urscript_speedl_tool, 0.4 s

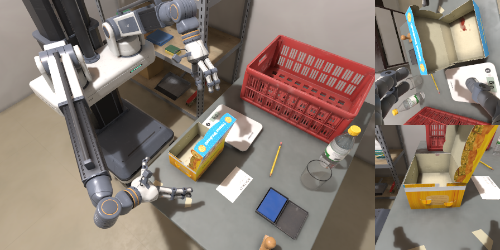R -73 753 379, 62 40 67, 75 -6 -66, 126, tips 0 -99 128, 12 98 132, -12 98 131. L 54 553 596, 30 79 -54, -38 62 68, 83, tips 0 50 146, 12 -49 147, -12 -49 147. Camera 839, -1 79 62, 100 1 0

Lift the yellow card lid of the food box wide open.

halt
